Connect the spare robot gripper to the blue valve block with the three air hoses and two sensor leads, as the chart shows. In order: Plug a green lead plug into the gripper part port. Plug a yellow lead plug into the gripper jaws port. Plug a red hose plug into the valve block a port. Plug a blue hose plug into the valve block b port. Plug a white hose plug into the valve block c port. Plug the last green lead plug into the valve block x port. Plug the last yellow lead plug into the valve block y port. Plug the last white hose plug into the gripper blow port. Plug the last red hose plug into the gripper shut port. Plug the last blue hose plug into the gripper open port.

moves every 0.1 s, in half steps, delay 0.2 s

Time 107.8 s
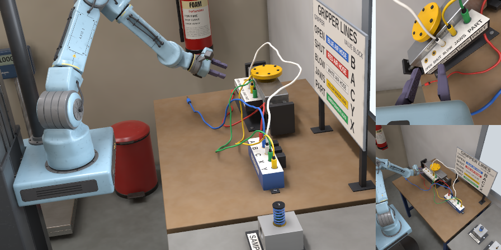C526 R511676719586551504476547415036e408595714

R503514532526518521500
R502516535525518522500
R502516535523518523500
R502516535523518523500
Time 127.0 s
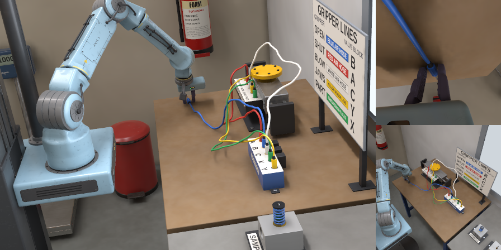C526 R472713755495597525401500484024e421607718

R500498500500500500476
Re495502503
hold
hold
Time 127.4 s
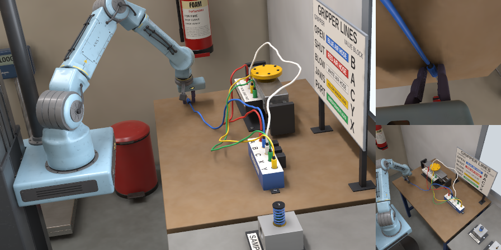C526 R472713755495597525401500484017e421607718

hold
hold
hold
hold
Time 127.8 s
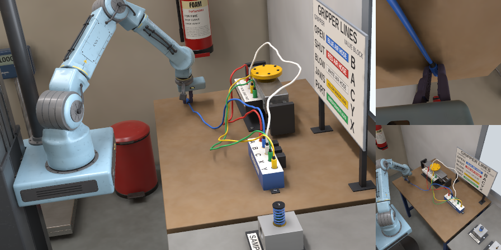C526 R472712755496597525401500484013e421607718

R500496500500496497500
R500492500500494493500
R503482500498490487500
R504472499496484481500
R506464498496480476500
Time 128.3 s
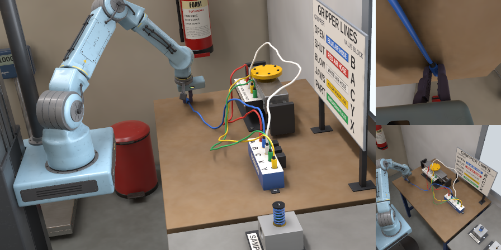C526 R472712755497597525402502482013e420606718

R510464498496478473500
R519464496494476470500
R525470494494478470500
R531472493494480467500e480488499
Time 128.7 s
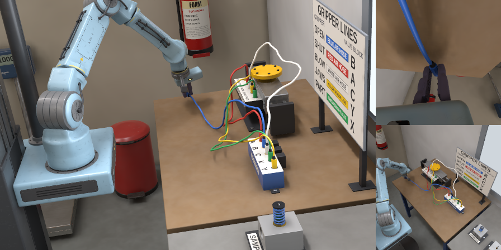C526 R474704754513596523408520466013e413600716

R538474491494480467500
R536474492493482469500
R539474490490482468500
R538474491489482466500
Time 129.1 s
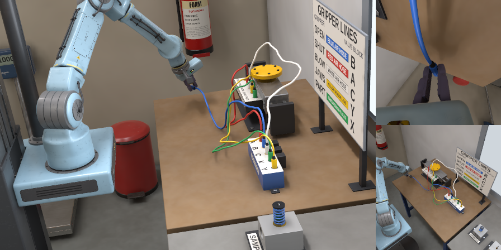C526 R481698753532592523422539451013e410597715

R538474491489484466500
R538474491487486468500
R535474490485486469500
R535474490485488469500
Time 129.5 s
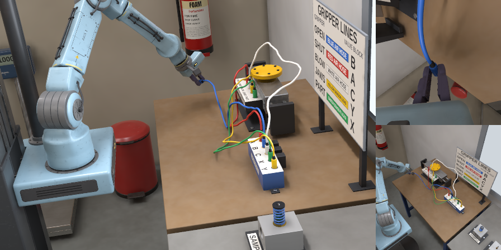C526 R489692751551583521441552438013e408596715

R538472491483488468500
R538474491480488468500
R536472492478488469500
R535472490477488470500
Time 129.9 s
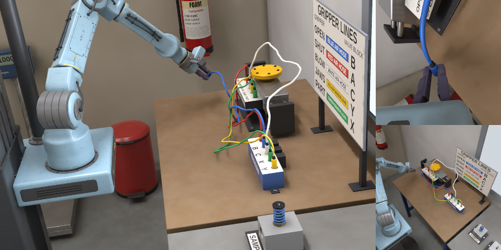C526 R497686749568572517460555427013e403599719

R536472489478490472500
R536474489476490473500
R535474490475490474500
R535472490472490473500
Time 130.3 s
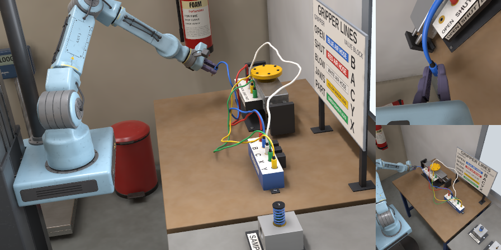C526 R504681747579559513476550417013e400605723

R535474490471490476500
R535478490471490476500
R535484488471490479500e506536515
R534494486471490479500
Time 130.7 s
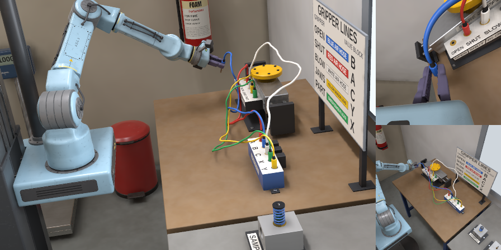C526 R513674745590544509493533406013e397616730

R535500483471488479500
R530506487473488482500
R525508487476490487500
R519508492484494491500
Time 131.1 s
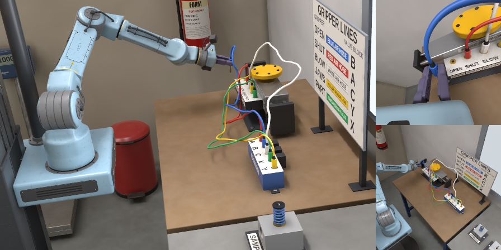C526 R521673742595531508505512401013e400624733

R511504495491496494500
hold
R502500499
hold
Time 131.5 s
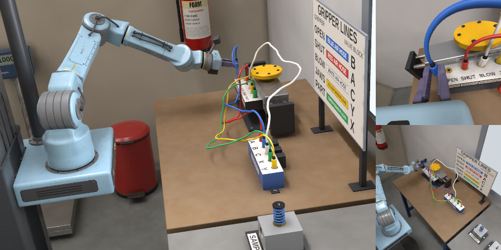C526 R524675740596526509509501400013e402627734

hold
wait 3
R504502495
R509502489
R518504480
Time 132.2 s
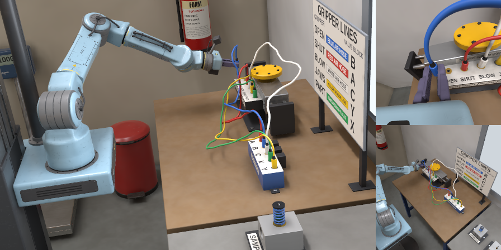C526 R524675740596526509510501400013e402627734

R523506477
R525508480
R522510487
R514510495
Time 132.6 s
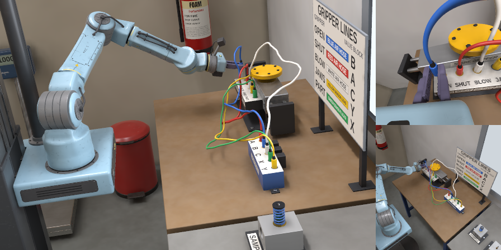C526 R528676736596526509509501400013e406626733

R508512497
R502512499
R500512500
R498510501
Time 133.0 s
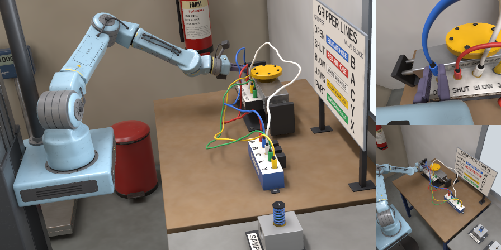C526 R531678735596526509509501400013e410628732

R500508500
hold
hold
hold
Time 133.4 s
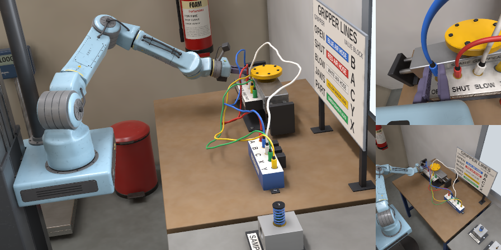C526 R531680735596526509509501400013e410630733

R498506501
R498512501
R500522500
R500532500e507516503
R500534500e505518504
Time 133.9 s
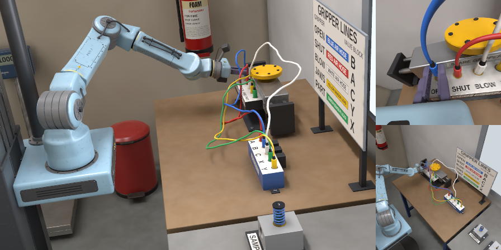C526 R531682735596525509509501400013e411632733

R500540500e508522504
R500540500
hold
R500518500
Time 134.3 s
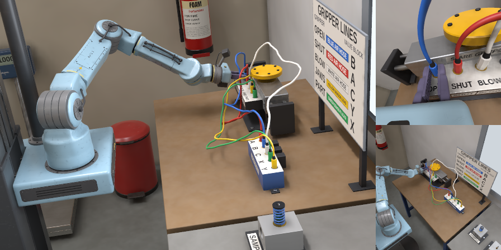C526 R531686735597524510510501400014e411635734

R500512500
R500506500
R500502500
hold
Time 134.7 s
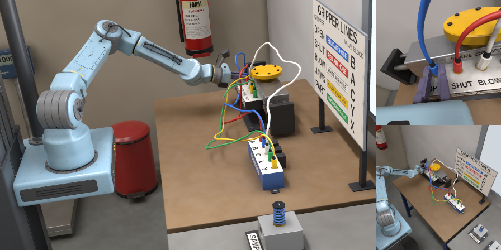C526 R531686735597524509510501400013e411635734

hold
hold
R499502498498500501510
hold
R500500500
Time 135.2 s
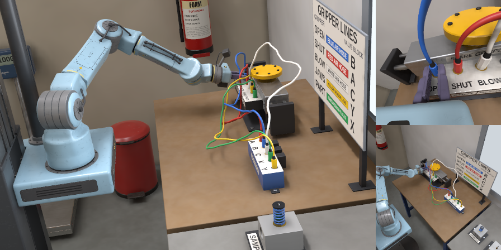C526 R531686735596525509509500400014e411634734

R500498500501500502500
R497498500
R493498497
R482496495
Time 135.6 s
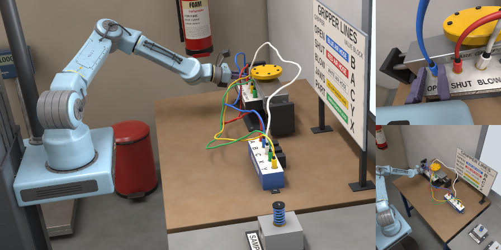C526 R531686735596526509509500400024e411633734

R465492492
R448482492500500500517
R437474493
R431466495e436460499
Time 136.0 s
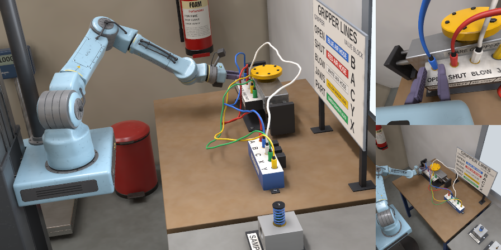C526 R524684733596526509510500400025e405630734

R427458497e429456493
R433456498e431460492
R444462500e438470492
R458472500e454478493
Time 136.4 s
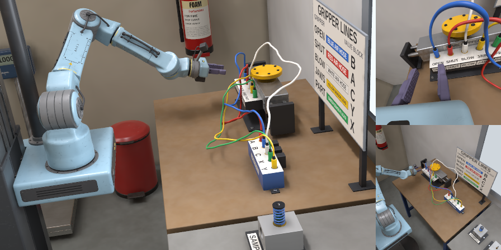C526 R510676732596526510510500400041e394622733

R473482499e469488495
R486490500e483494497
Re494500499
hold
